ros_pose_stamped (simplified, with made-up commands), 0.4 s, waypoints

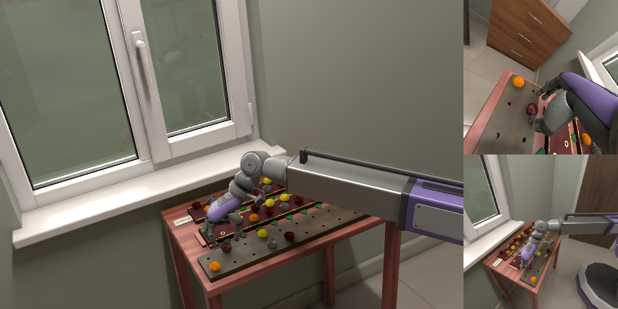R 537 636 58, 0 0 -100, 2 100 0, 46, tips 15 17 122, 24 78 123, 6 78 123, -8 31 78, -18 32 70. Camera -427 711 804, 88 -11 -46, -19 -97 -12
pose: {position: {x: 0.5368, y: 0.6356, z: 0.0583}, orientation: {x: -0.010, y: -1.000, z: 0.000, w: 0.001}}
gripper: {position: 0.0455}
thumb: {thumb_x: 0.0152, thumb_y: 0.0173, thumb_z: 0.1217}
index: {index_x: 0.0238, index_y: 0.0778, index_z: 0.1231}
middle: {middle_x: 0.0064, middle_y: 0.0779, middle_z: 0.1229}
ring: {ring_x: -0.0083, ring_y: 0.0311, ring_z: 0.0782}
little: {little_x: -0.0185, little_y: 0.0318, little_z: 0.0702}

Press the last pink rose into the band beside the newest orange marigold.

pose: {position: {x: 0.5373, y: 0.6351, z: 0.0361}, orientation: {x: -0.010, y: -1.000, z: 0.000, w: 0.001}}
gripper: {position: 0.0192}
thumb: {thumb_x: 0.0153, thumb_y: 0.0309, thumb_z: 0.1217}
index: {index_x: 0.0238, index_y: 0.0640, index_z: 0.1232}
middle: {middle_x: 0.0064, middle_y: 0.0626, middle_z: 0.1229}
ring: {ring_x: -0.0083, ring_y: 0.0312, ring_z: 0.0773}
little: {little_x: -0.0184, little_y: 0.0320, little_z: 0.0704}
